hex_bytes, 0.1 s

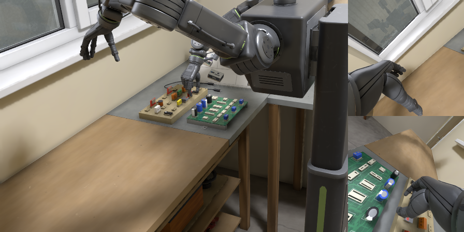R 23 707 1642, 5 100 5, -64 7 -77, 19, tips 13 18 105, 13 63 106, 5 36 62, -9 34 55, -18 32 50. L -239 380 1190, 0 100 0, 86 0 -51, 81, tips 13 10 103, 18 -89 104, 3 -90 105, -11 -90 102, -24 -88 86. Base. Camera 796, -4 44 90, 100 9 0

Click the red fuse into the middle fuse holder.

7957DD80C7FB82DA07CEF8068237F48077DD7F4800800800800800800800800800800800800800800800000800800800800800800800800800800800800800800800800800800
